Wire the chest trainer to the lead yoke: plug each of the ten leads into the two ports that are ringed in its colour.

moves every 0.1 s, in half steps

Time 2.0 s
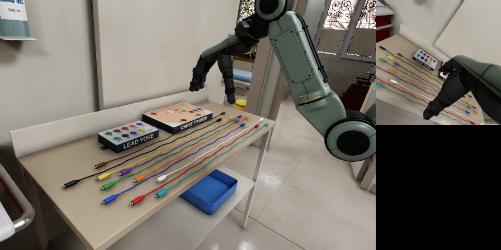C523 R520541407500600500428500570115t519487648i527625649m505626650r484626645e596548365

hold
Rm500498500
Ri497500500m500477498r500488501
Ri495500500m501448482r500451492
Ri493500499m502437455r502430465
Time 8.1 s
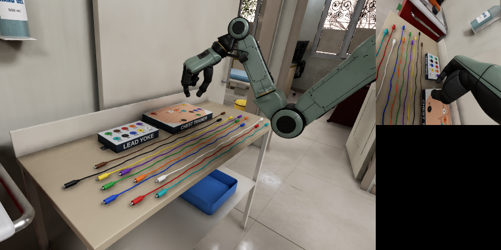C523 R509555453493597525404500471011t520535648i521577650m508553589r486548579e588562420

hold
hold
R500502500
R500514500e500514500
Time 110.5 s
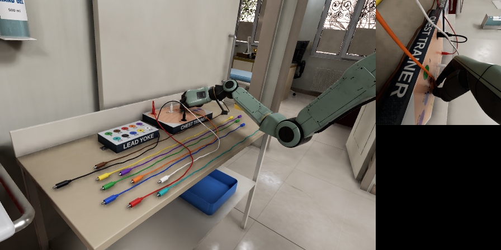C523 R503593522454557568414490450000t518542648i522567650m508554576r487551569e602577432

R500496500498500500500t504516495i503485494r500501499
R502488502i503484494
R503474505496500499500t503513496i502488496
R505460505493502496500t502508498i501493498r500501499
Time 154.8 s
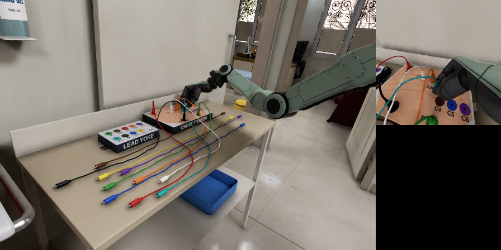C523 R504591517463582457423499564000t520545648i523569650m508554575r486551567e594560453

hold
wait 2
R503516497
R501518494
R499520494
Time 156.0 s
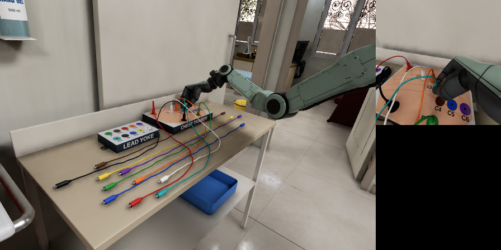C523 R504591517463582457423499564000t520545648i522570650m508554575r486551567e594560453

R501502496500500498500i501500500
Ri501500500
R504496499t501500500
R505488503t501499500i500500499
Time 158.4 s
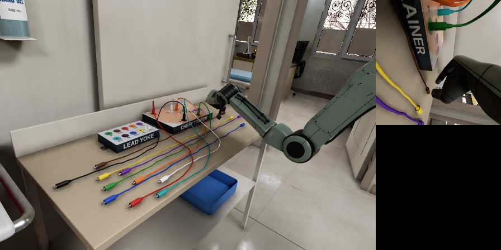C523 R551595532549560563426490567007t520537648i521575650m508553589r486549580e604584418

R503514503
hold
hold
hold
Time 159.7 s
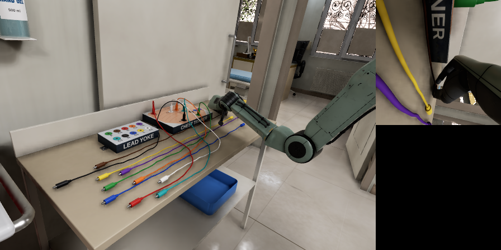C523 R555602539550557565426489566007t518538648i521575650m508553589r486549580e606584419

Rt503498501
Rt503500500
Rt502504500i500496500
hold
R500506500t502504500i500496500
Rt502504500i500496500
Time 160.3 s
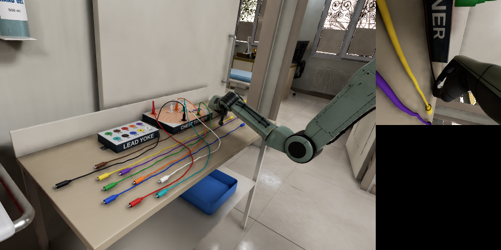C523 R555603539550557565426489567002t517541648i521571650m508553589r486549580e606584419

Rt503504500i501496500
Rt503505500i500501500
Rt503504499i500497499
Rt503507497i501492497m500500497r500500497
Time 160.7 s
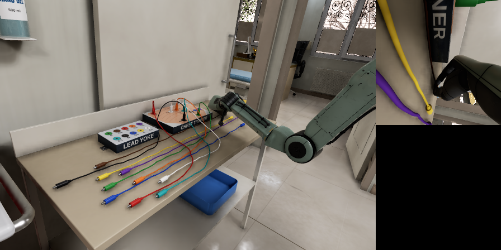C523 R555603539550557565426489566000t517543649i521571650m508553589r486549580e606584419

Rt504510496i502488496m500500496r500500496
hold
Rm500500496r500500497
Rm500500496r500500497
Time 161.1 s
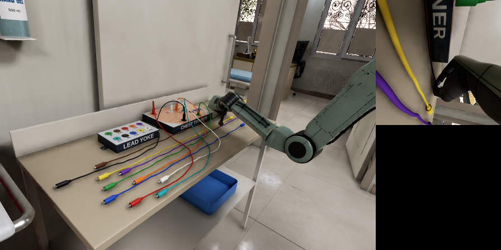C523 R555603539550557565426489566000t517543648i522569650m508553585r486549575e606584419

Rt503509498m500500496r500500497
Rm500500496r500501497
Rm500500496r500501497
hold
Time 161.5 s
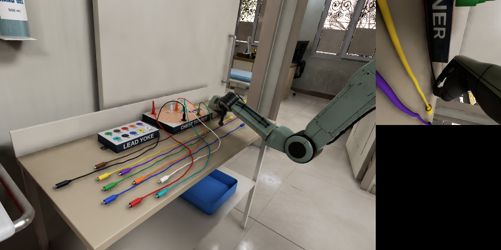C523 R555603539550557565426489566000t517543648i522569650m508553579r486550571e606584419

Rm500500497r500501497
hold
R500502500t503511497i502487496m500501498r500501498
R500494500t503514496i502485495r500501499
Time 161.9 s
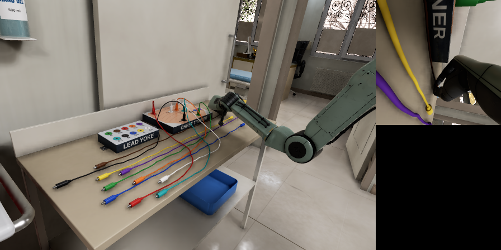C523 R555603539550557565426489566000t517543648i522569650m508553576r486551568e606584419

R498482498498498500500i503485495r500501499
R495464497495498503500t503510497i502490497
R491448496490500506500t502505498i501494498
R479430493478498515500
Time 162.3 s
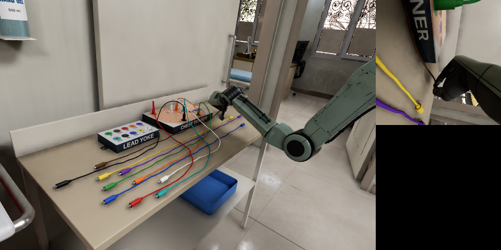C523 R555597538549559564426489566000t518543648i522569650m508554576r486552567e605583421

R468416488466496525500t502507498
R458418484456494533500t502509497i501492497
R453432481449494535500t502511497i502490497
R451442483446494537500t502513496i502489496
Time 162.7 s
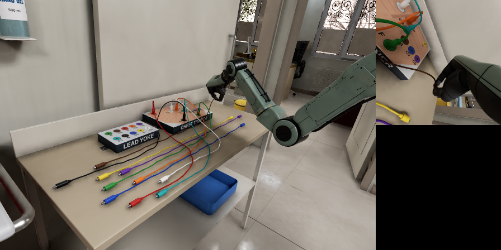C523 R546582534532583546425492566000t518543648i522568650m508554576r486552567e598575434

R450452484444496536500t502514496i502487495
R452464485444496536500t502515496i502485495
R453472483446496539500i502486495
R453482483444498538500
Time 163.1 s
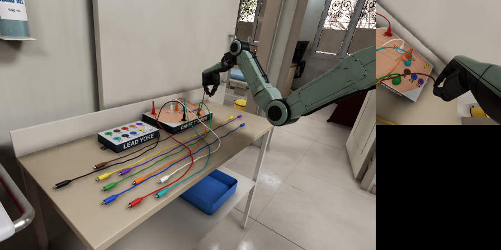C523 R534573529506599509424498564000t517543648i522568650m508554576r486552567e595563450

R452496485444500536500
R452522485444500536500
R454544485447502535500
R467552490461502528500
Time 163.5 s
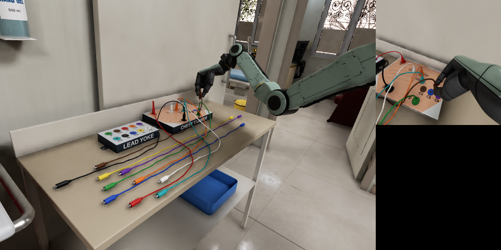C523 R521575523476590464423505563000t517544648i522568650m508554576r486552567e597557457

R481552494475502519500
R489544495487502511500
R493532496495502505500
R497518497498502502500t503512496i502488495
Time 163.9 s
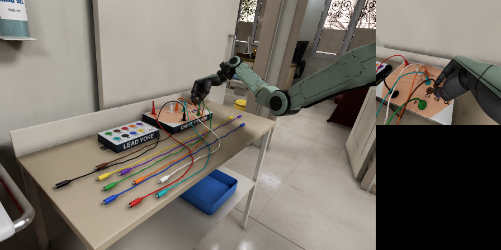C523 R517584522468583454423505563000t517544648i522568650m508554576r486552567e599558457

Rt502507498i501493497
Rt502505498i500494498
hold
hold
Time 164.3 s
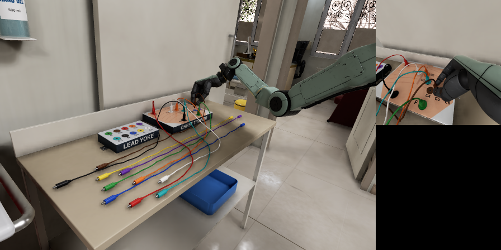C523 R517585521468583454423505563000t517543648i522569650m508554576r486552567e599559457

Ri501494498
hold
hold
hold
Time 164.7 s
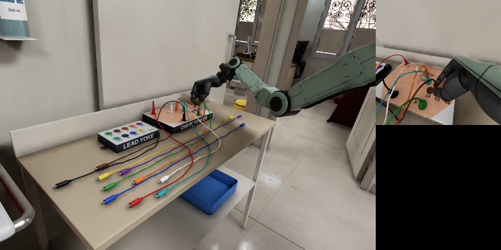C523 R517585521468583454423505563000t518543648i522569650m508554576r486552567e599559457

hold
hold
hold
hold
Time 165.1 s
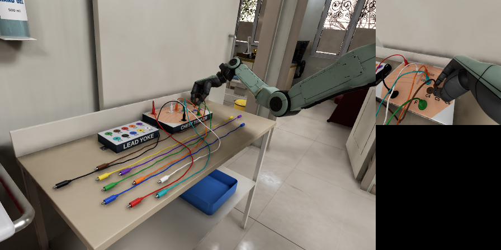C523 R517585521468583454423505563000t518543648i522569650m508554576r486552567e599559457

R492500492
R482502481
R482506479
R489508485500500502500
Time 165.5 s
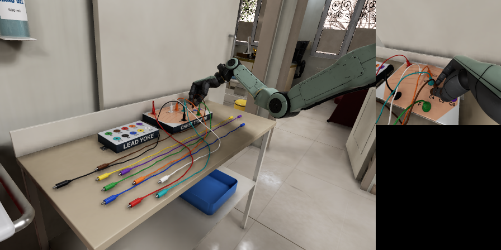C523 R514586518468583454423505563000t518543648i522569650m508554576r486552567e598560455

R494510492
R497510497
R500508500
R500510500
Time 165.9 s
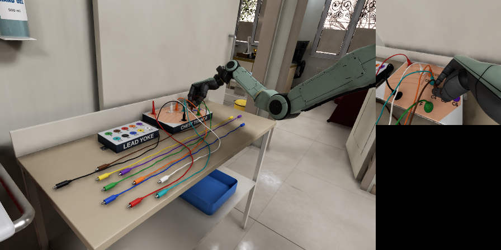C523 R513588517467582453423505563000t518543648i522569650m508554576r486552567e598561454

R500510500
R500510500
R500508500
Rt500508498i501493498
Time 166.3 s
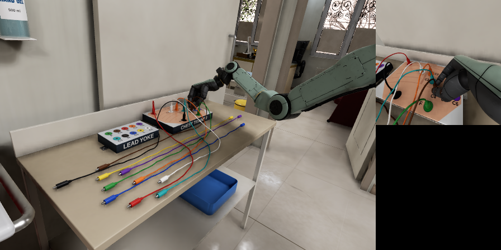C523 R513589518467582454423505563000t518543648i522568649m508554576r486552567e598561454

Rt500509498i501491498
Rt500511497i502490497
R500506498t501514496i502486495
R500508498t502518494i503483493
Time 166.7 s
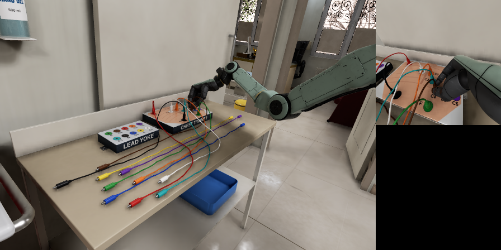C523 R513589517467582454423505563000t518543648i522568650m508554576r486552567e598561454

R500510498i503483493
R500512498t502519493i503482493
R500514498i503483493
R498514498498500498500
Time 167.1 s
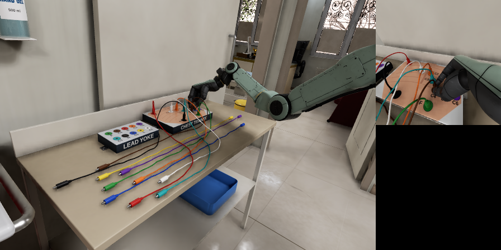C523 R514590517467582454423504563000t518544648i522567649m508554576r486552567e598561454

hold
Rt504510497i501490496
R500498500t504511497
Rt502494503i498507503m500498514r500497512
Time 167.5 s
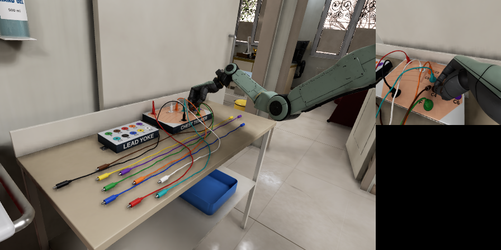C523 R513591517468582453423506563000t517550646i523562648m508554576r486552567e598561453

Rt502497503i499503503
Rt502500502i499501502
R500498502t501504500i501495500
Rt501508497i501492497m500501499
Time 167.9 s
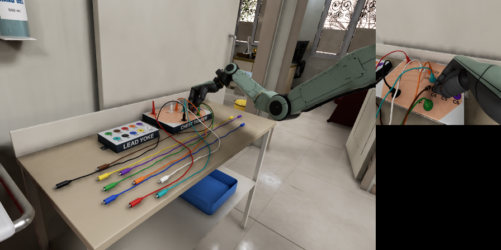C523 R513591517468582453423506563000t519548649i522565651m508552590r486549579e598561454

Rt502515495i503484494m500500496r500500497
Rt502516495i503484494
R500498500t502511496i502489496m500500497r500500497
R503492503504494501500t501504498i501495498m500500499r501500500
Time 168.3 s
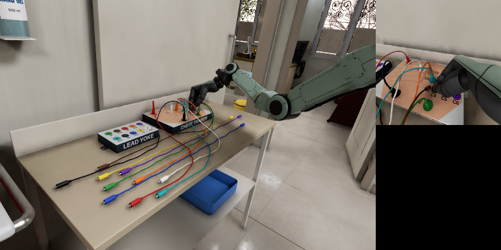C523 R513591517468582453423506563000t519550648i523563650m508552586r486549577e598561454

R505486503509488504500t500493500i499506500m500500502r500500502
R507482504515482507500t500485500i498514500m500500504r500500504
R508480502520474511500i498514500
R506480499525464516500
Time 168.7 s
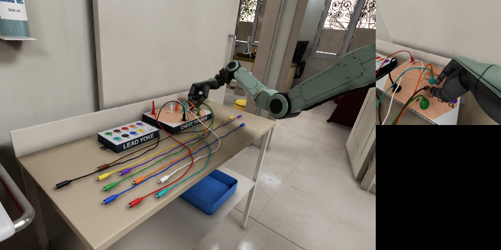C523 R515587518469586458415495552007t519538648i521575650m508552589r487549580e599560455

R505484495530456521500
R502488492533454526500
R500494490530456529500
R501498488522462530500
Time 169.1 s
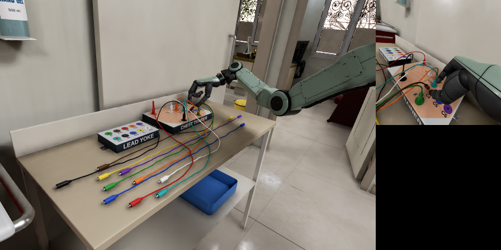C523 R515585517465588469406469516012t519535648i521578650m508552589r486549580e600558458

R501502488517468526500
R500504490512476519500t500501500
R497504493507484514500
R499502496503492507500
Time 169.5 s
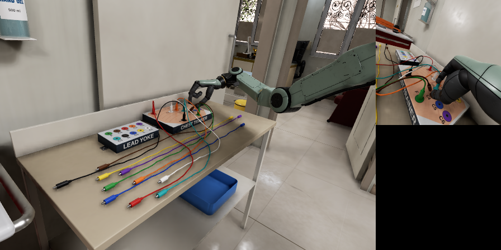C523 R515585515457585470412453495011t519535648i521578650m508552589r486549580e600556460

R500500498
hold
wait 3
R500502500
R498502498
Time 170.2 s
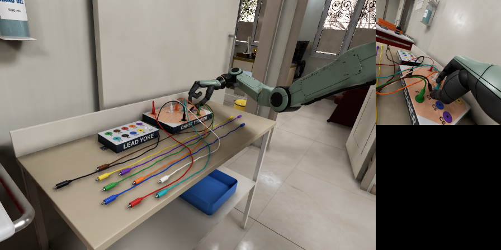C523 R515585515457585470412453494011t519535648i521578650m508552589r486549580e600555461

hold
R500500500
hold
R500500500
R499504494
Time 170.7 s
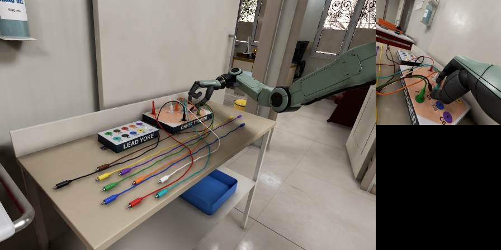C523 R514585515457585470412453494011t519535648i521578650m508552589r486549580e600555461

R497510487t500504499i500496499m500500499r500500498
R495512485t500502500i500498500m500500501r500499500
R495510485m499500500r500500499
R497510487t501505499i501495499m500500497r500500498
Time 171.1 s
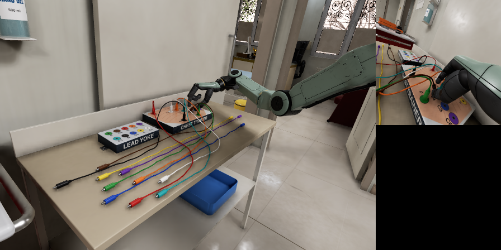C523 R514588511457585470412453494008t519538648i521576650m508552589r486548579e600558458

R496508491t500498500i500501500m500500501r500500501
R497504495t500502500i500498500m500500501r500500501
R498502498t499497501i499503501
Rt500501500i500499500
Rt500498501i500502501
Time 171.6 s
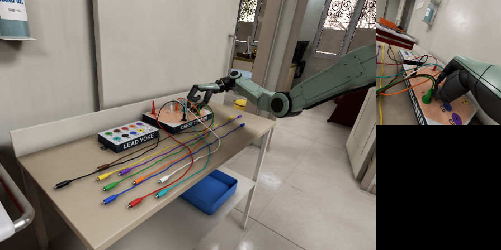C523 R513589510457585470412453494008t519537649i521576650m508552589r486548579e600559457

Ri500501500
hold
Rt500502500i500498500
Rt500506500i500496501
Rt500506500i500496500
Rt500505500i501494500
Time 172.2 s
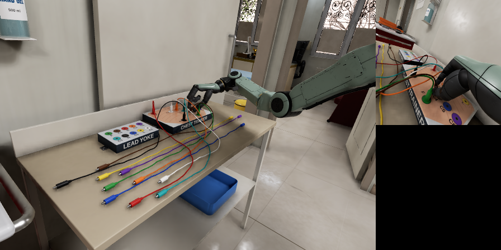C523 R513589510457585469412453494002t519542649i521572651m508552589r486548579e600559457

Rt500505500i501494500
Rt500502499i500497499
Rt501507497i501494497m500500498r500500499
Rt501511496i501490496m500500496r500500496
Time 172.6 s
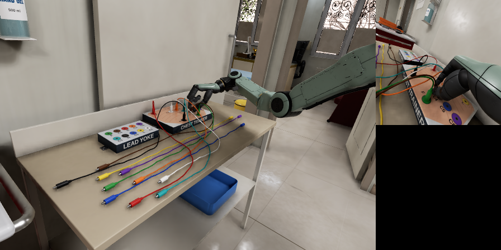C523 R513589510457585470412453494000t519543649i521570651m508553589r486548579e600559457

Rt501512496i502488496
Rm500500496r500500496
Rm500500496r500500497
Rm500500496r500500497
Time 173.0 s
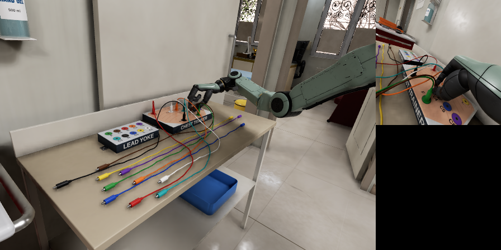C523 R513589510457585470412453494000t519544648i522570650m508553583r487548574e600559457

Rm500500496r500501497
hold
Rm500500496r500501497
hold
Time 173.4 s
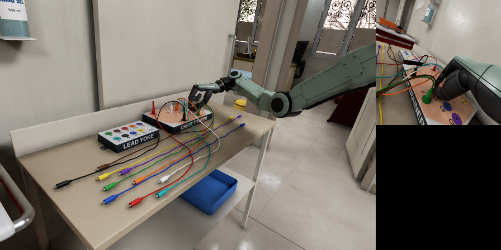C523 R513589510457585470412453494000t519544648i522570650m508553579r486550571e600559457

Rm500501497r500501497
Rt502513496i502487495
R504496501498504500500t502515495i502484494r500502499
R505490503498508498500t502516495r500501499
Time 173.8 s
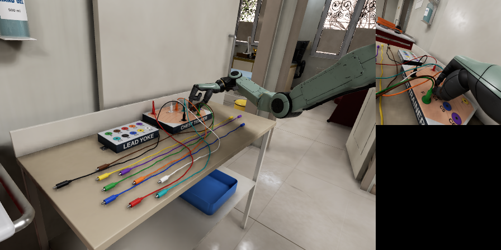C523 R514588510457585470412453496000t519544648i521570650m508554576r486551568e601560456

R507486506497512495500m500500499
R508482508492516492500
R509480512485526486500
R509480516480536479500
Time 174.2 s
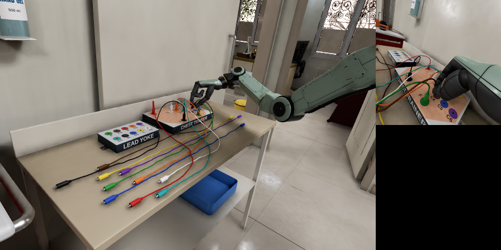C523 R516584513459586469409462515000t519544648i521570650m508554576r486551567e602563454

R505486515474540478500
R502492517472538479500
R500498516470538481500
R498502518469536483500
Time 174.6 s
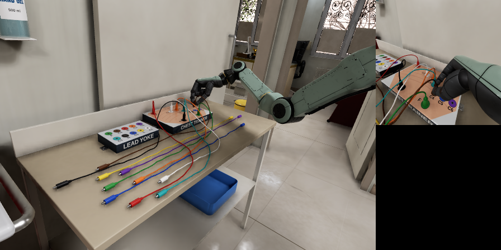C523 R516583516463584461414484548000t519544648i521570650m508554576r486551567e602564453

R496508516473530485500
R497510514478522491500
R496510509485516494500
R494510507491510496500
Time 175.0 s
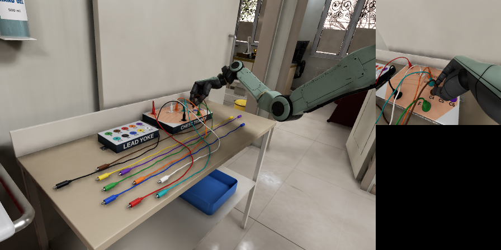C523 R515585519461580454422498563000t519544648i521570650m508554576r486551567e601562454

R497506503495504497500
hold
R500498500
hold
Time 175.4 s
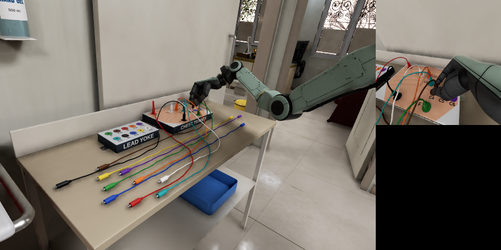C523 R515585519462580453423500563000t519544648i521570650m508554576r486551567e600561455

hold
hold
R494502492498500498500t504522491i504478491
R489504487497500495500t504524491i504477491
R489508487497500495500
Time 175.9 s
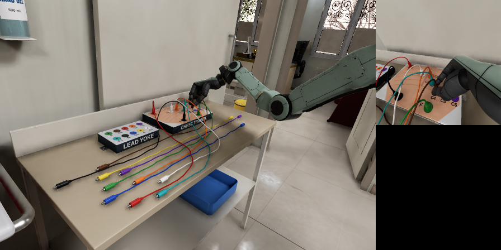C523 R514586518463580452423502563000t520544648i521570650m508554576r486551567e599561454

R494510492i504476490
R497510497
R500510500
R500510500
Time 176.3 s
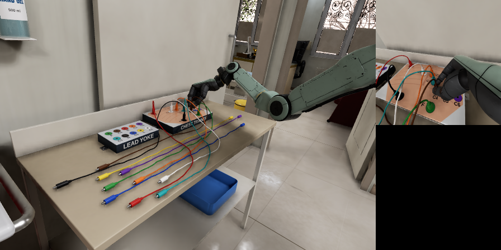C523 R513588516464580452423503563000t520544648i521570650m508554576r486551567e598562454

R500510500
R500510498
hold
hold
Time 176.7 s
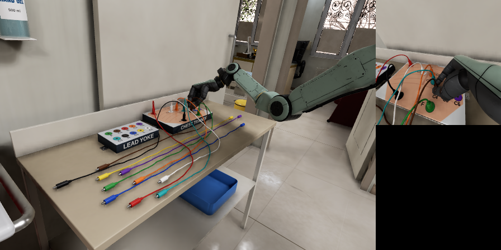C523 R513589517464580452423503563000t520544648i521569650m508554575r486551567e599562453

R500510498t503528488i505472487
R502512498t505534484i507466483
R502514498
R500516498i506465482
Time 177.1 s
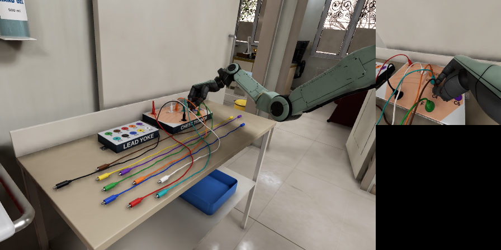C523 R513589517464580452423503563000t520545648i522569650m508554575r486551567e599562453

Rt504534484
hold
hold
R501518496
R501520496
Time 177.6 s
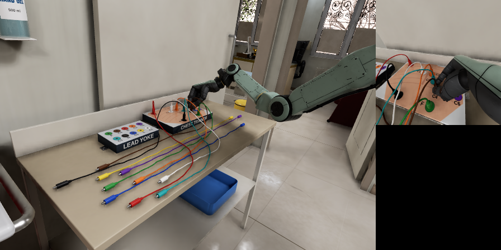C523 R513589517463580452423502563000t520545648i522569650m508554575r486551567e599562453

R503522497
R503524497
R501524496
hold
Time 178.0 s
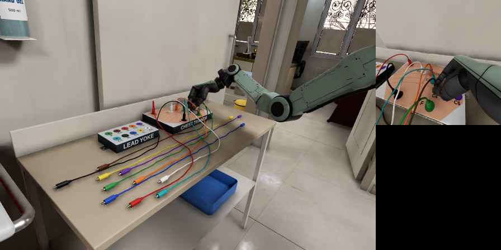C523 R513590517463580453423502563000t520545648i522569650m508554575r486551567e599562453

hold
R499524496
R499526494
R500526492
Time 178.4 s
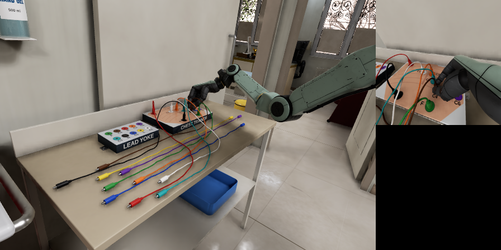C523 R513590517463580453423502563000t521545648i522569650m508554575r486551567e599562453

R500528492
hold
R501526496
R503524497
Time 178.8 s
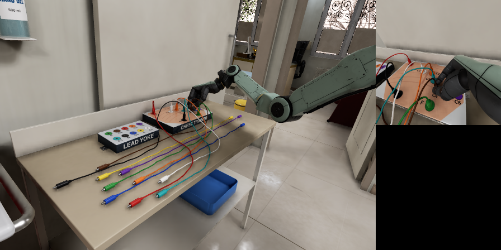C523 R513591516463580453423502564000t520545648i522569650m508554575r486551567e599563453

R502522498
R502522500
R502520498
R501520496
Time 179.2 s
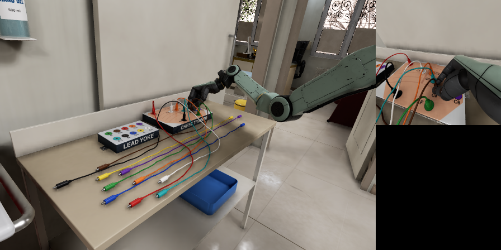C523 R513591517463580452423502563000t520545648i522569650m508554575r486551567e599562453

R499522494
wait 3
R501522496
R499522494
R497524493
R499524494
hold
hold
R499514494t501518493i503481493
